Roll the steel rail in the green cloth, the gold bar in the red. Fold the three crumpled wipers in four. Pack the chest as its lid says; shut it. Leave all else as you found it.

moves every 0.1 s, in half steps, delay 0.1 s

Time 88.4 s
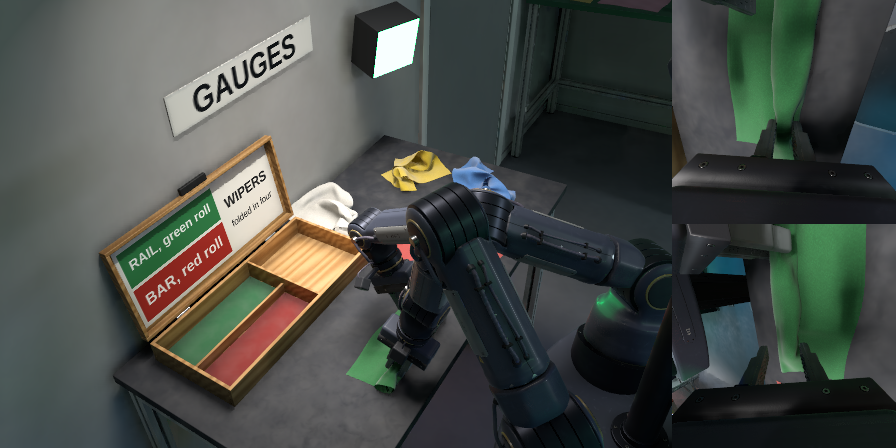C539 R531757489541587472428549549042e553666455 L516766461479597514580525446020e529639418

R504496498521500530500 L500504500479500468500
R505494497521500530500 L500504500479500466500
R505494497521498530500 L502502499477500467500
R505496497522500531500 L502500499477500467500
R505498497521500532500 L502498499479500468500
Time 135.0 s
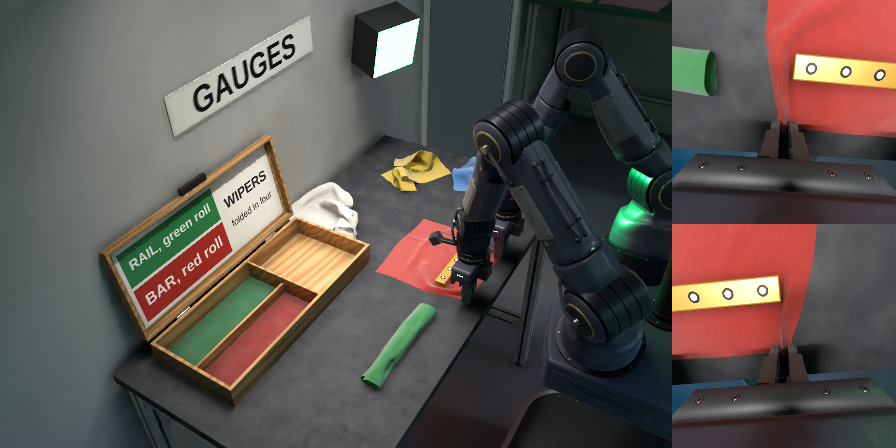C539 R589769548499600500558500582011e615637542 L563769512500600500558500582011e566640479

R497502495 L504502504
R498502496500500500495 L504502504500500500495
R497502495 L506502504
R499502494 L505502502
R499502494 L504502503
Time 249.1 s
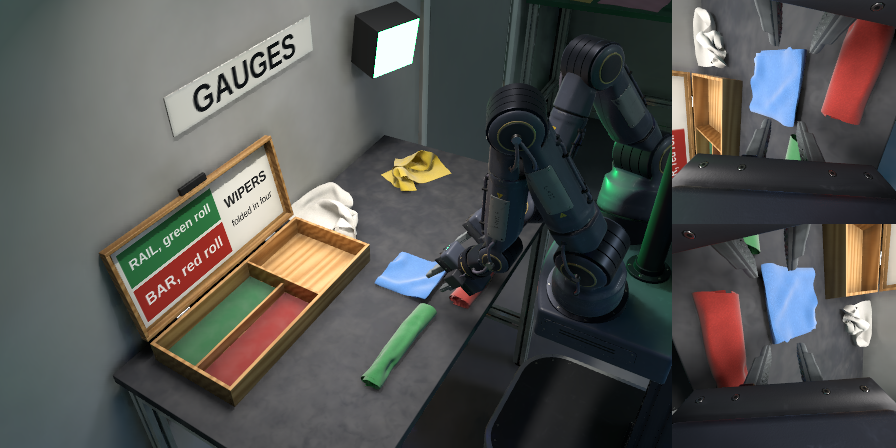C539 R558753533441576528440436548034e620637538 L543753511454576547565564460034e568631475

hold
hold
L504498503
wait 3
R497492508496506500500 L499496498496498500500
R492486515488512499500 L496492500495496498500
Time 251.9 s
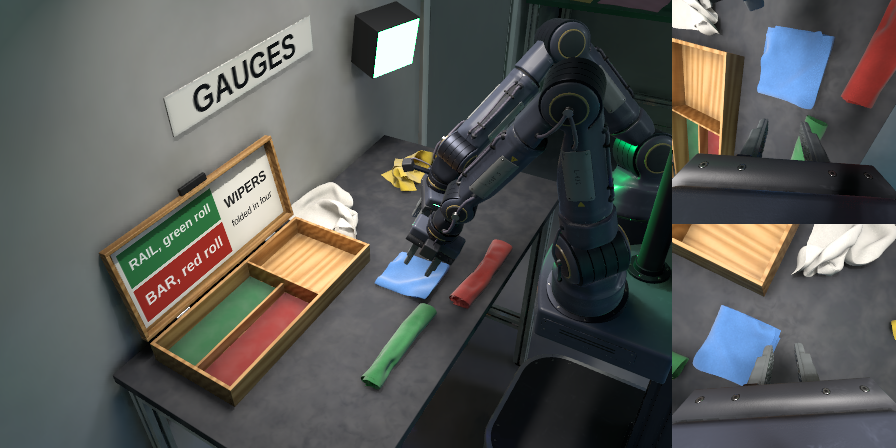C539 R536743555463592515509488599028e614640570 L533741511467592522583539460042e589622477

R474498515485530501500 L496490500499496494500
R476498514485530501497 L496490500496494493500
R476500514485530501500 L494490501496494493500
R476498514486528503500 L493490499497494495500
R475498513486528503500 L493492499497496495500
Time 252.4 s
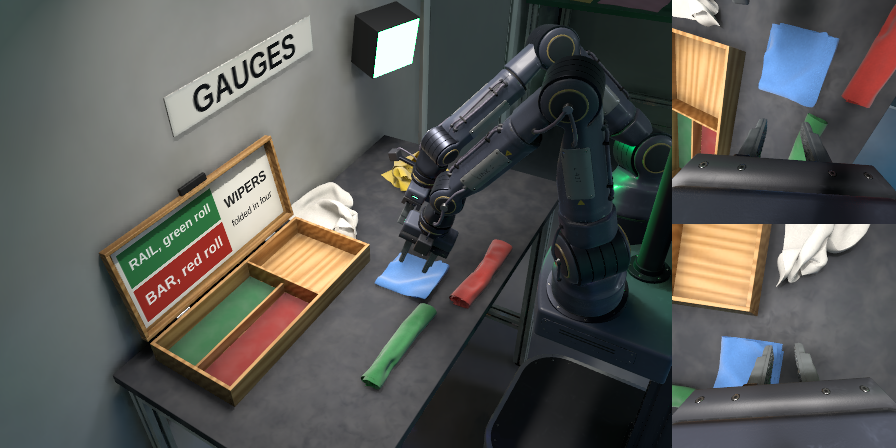C539 R528743559466593511539503592028e610644572 L530739511473595518588532464045e590622479

R473498513485528501500 L494492501498496492500e497502517
R473498513487528500500 L494492501498494492500e498502519
R475498513487528500500 L494490501496494493500e497502517
R475498513487528500500 L493490499497494495500
R475498513487528500500 L493492499497494495500
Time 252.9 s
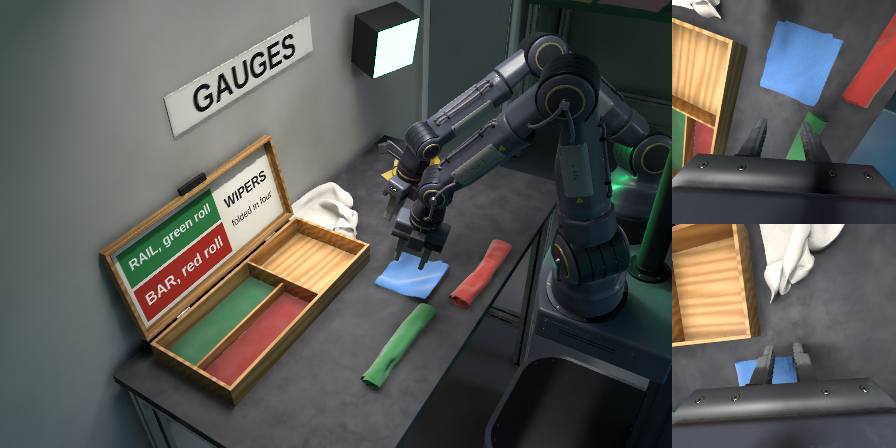C539 R521743562468594508561515578025e606649574 L528737511479597515591525468045e589622482

R473500513488528499500 L494492501496492493500
R473500513488526499500 L494492501496492493500
R472506512488526499500 L494492501496492493500
R472514512488526499497 L492492502496492491500
R470522513488526499500 L492492502496492491500
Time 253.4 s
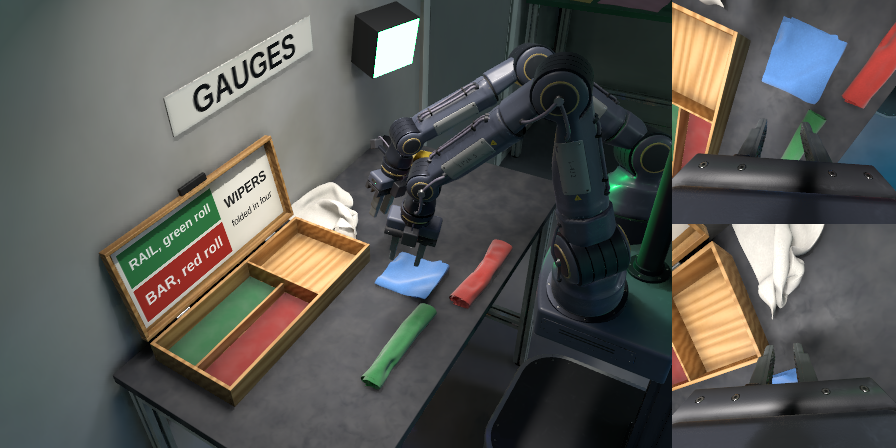C539 R514743566470595505578521559025e601655574 L525735511483598511594519473045e588623486

R470526513488528499500 L492492502496492493500
R470530511490526498500 L494492501496490493500
R470530508490524498500 L494494501496490493500
R473528509493522499500 L494494501496492493500
R479524508493518499500 L494494501496494493500
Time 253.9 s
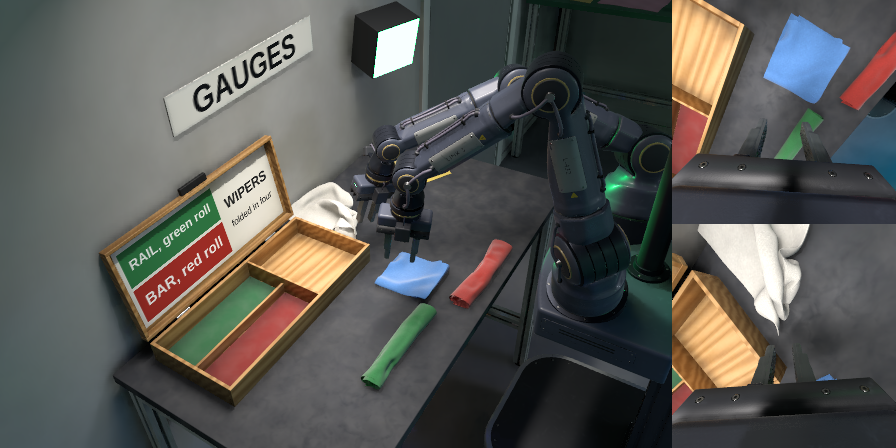C539 R504751569473596502591525534022e594667573 L522734511491599506598510481045e586625491

R489514505496510500500 L498496501498496496500
hold
R502498499
L502498499
hold
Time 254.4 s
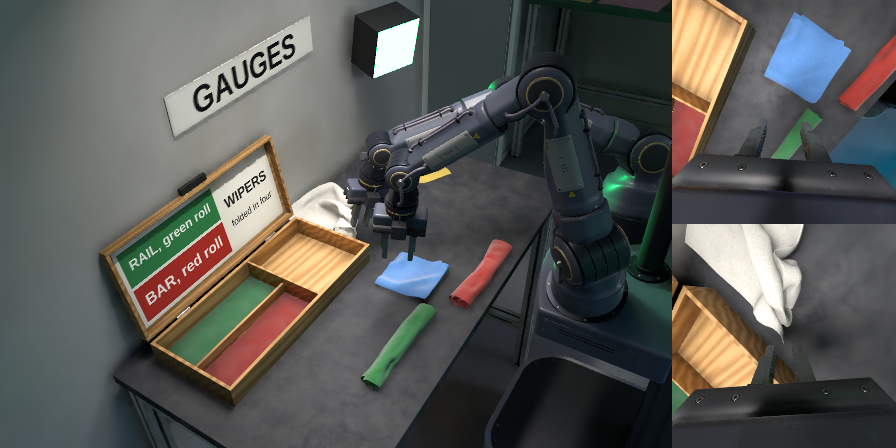C539 R501755570474597501593525525022e591673573 L522733512494600504598506484045e585626493

hold
R500508500
R496518502
R496526500
R496528500
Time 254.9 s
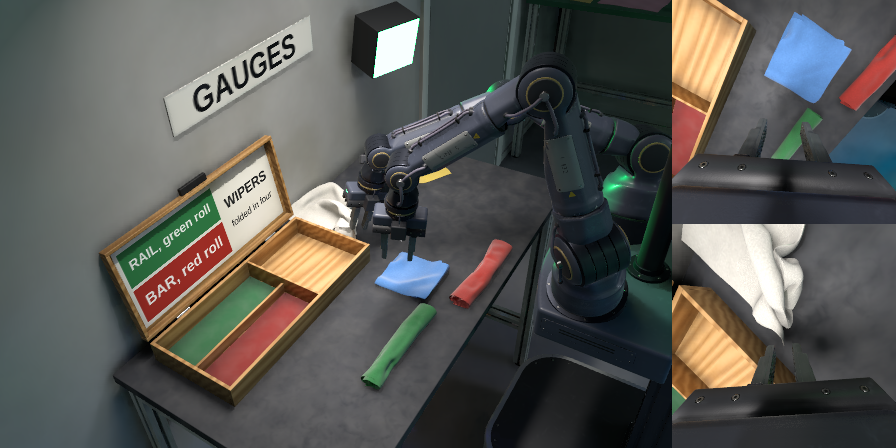C539 R500758570474597501593525526022e590675573 L521733511494600504598507484045e584626493

R494528501
R496530500
R495528498
R496522500
R500512500
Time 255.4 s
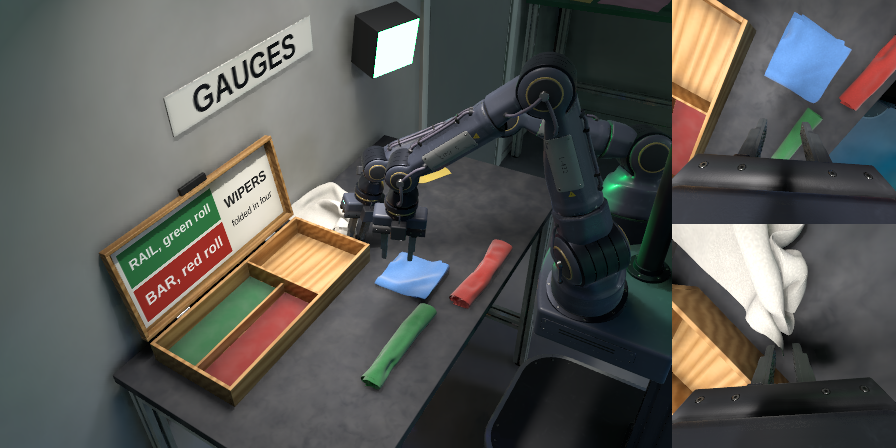C539 R498766570474597501593525526022e588682572 L521733511494600504598507484045e584626493

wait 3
R503498501500500500493
hold
hold
R502498499
hold
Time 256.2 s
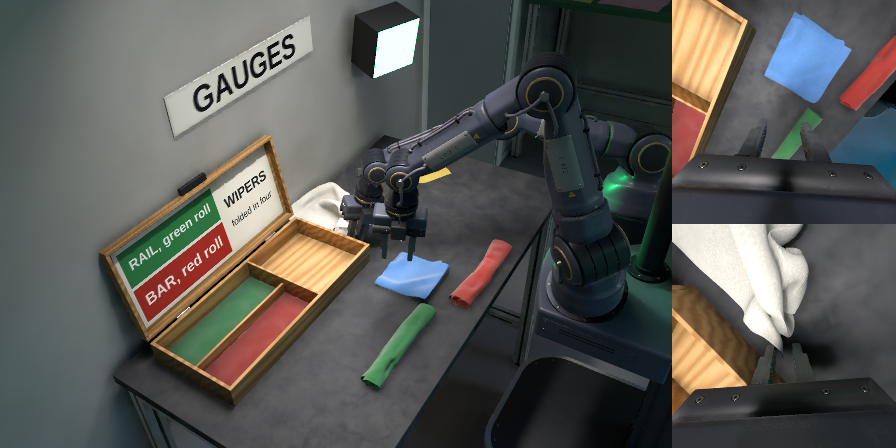C539 R498767570474597501593525526021e587683571 L521733511494600504598507484045e584626493

hold
R503498501500500500493
hold
hold
R503498501500500500494
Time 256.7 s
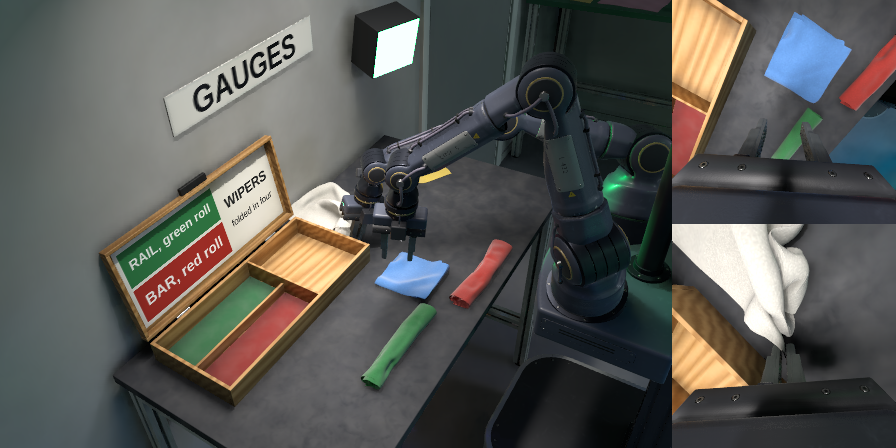C539 R498767570474597501593525526006e587684571 L521733511494600504598507484045e584626493

hold
hold
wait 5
R516482505502494499500
R527470509504488496500
R536466513506484495500
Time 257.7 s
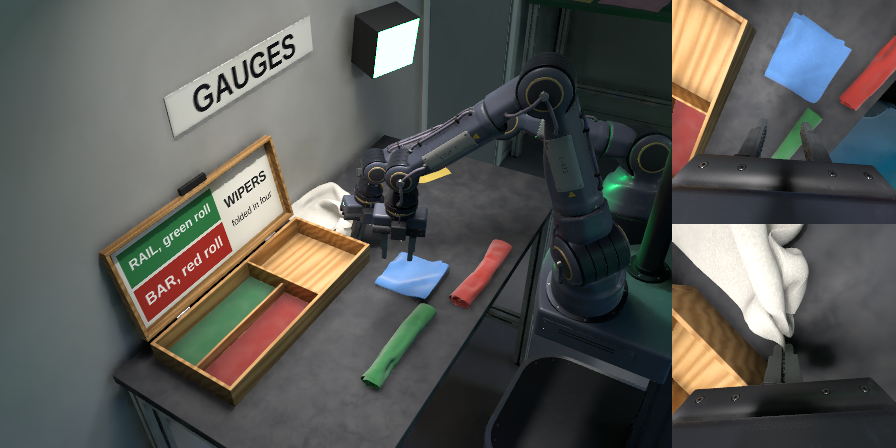C539 R499766570475597501593524527002e588682572 L521733511494600504598507484045e584626493

R543474514506482495500
R551480517506478495500
R555484517506472495500
R563488518509468496500
R567490518509466496500e535454534
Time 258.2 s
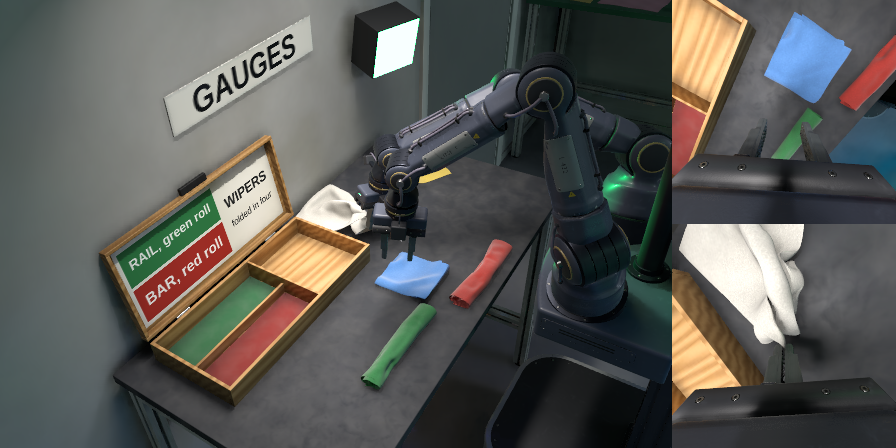C539 R511760574478598502587518546002e594668577 L521733511494600504598507484045e584626493

R572492518507466496500
R572494518506466495500
R571494516506468495500
R571496516506470495500
R569498513504474496500
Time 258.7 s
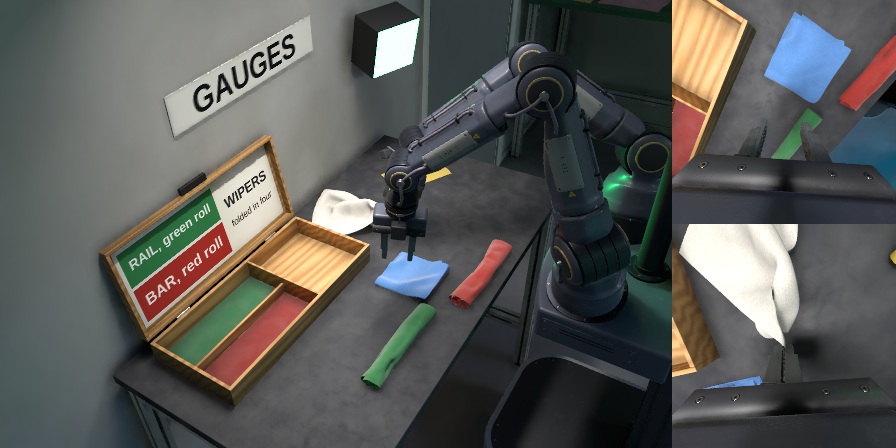C539 R529758579481598503569511572002e604656585 L521733511494600504598507484045e584626493

R569498513504476496500
R570498510504476496500
R569498508504476496500
R572500509503478496500
R569500508502480495500
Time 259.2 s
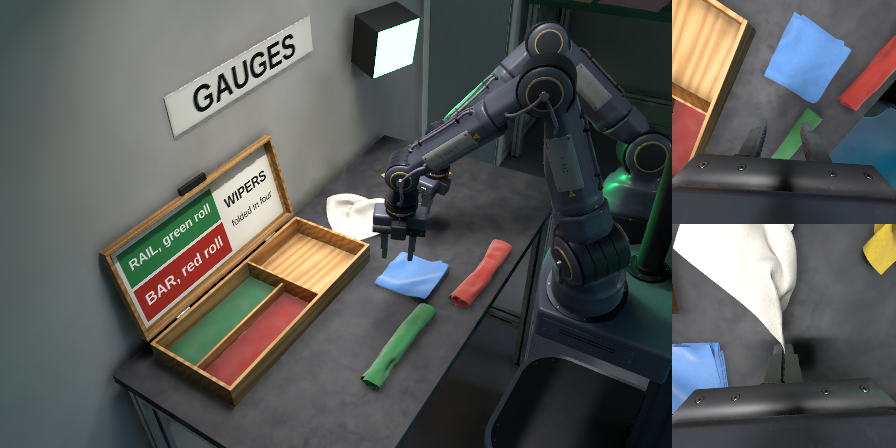C539 R547758582484599503551505586002e614648590 L521733511494600504598507484045e584626493

R568498506502480495500
R568498506503478496500
R570498505503480496500
R570500505502482495500
R565500505502484495500
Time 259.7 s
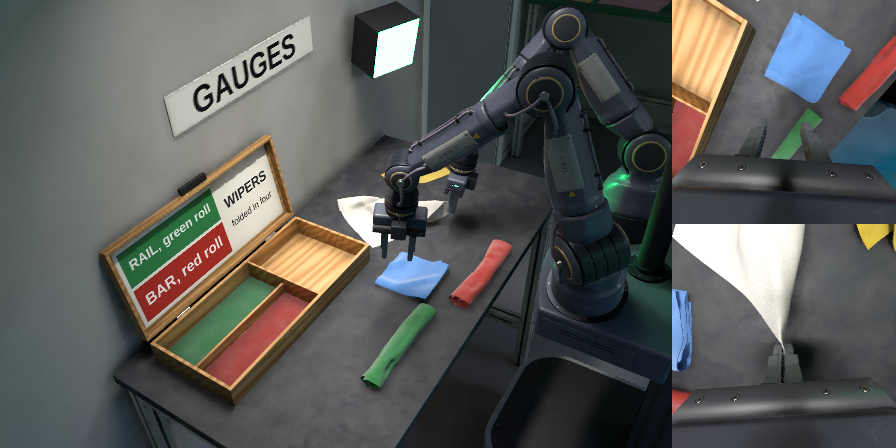C539 R563758583486599502535502594002e624641594 L521733512494600504598507484045e584626493

R560500504501484497500
R557498503501486497500
R554498500501488497500
R549498500501488497500
R542500499501492497500e521496512
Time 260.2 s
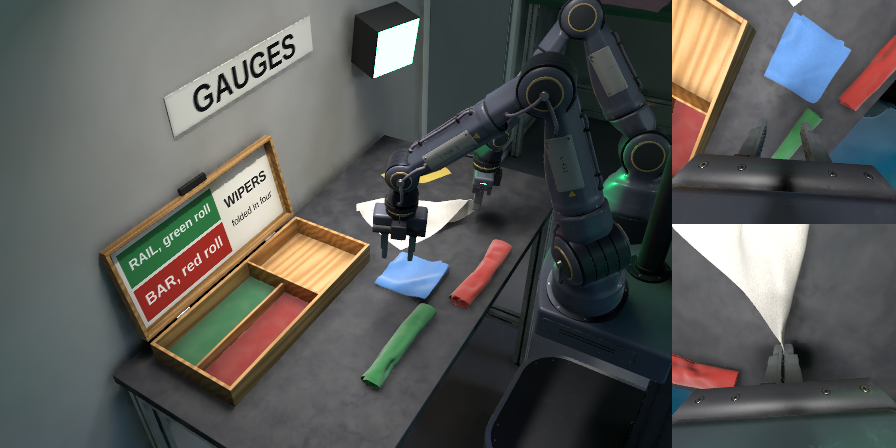C539 R580758585489599502521500598002e633637596 L521733512494600504598507484045e584626493

R524500499501496497500e512498510
Re502500504
R502498499
hold
L504498503500498500500
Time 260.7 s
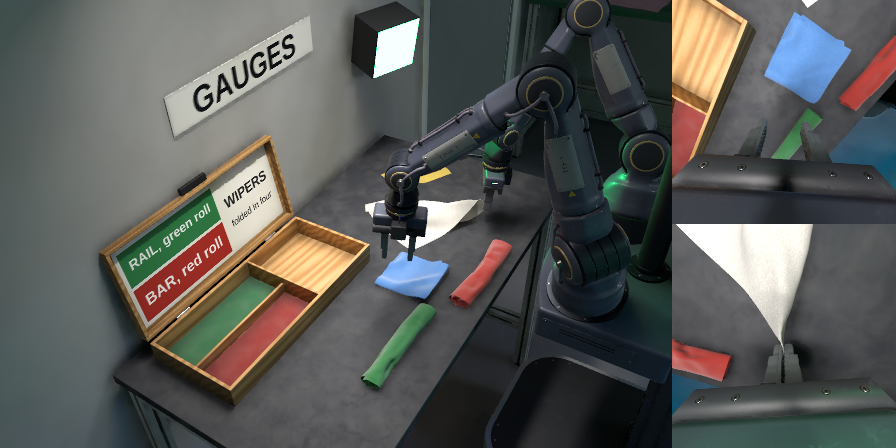C539 R586758584491600502517499599002e636636597 L521733512494600504598507484045e584626493

R502500499 L507504519499490498500
L513510538498482496500
L517516552498478496500
L521518556498476496500e509518558
L523520560498474496500e512520564
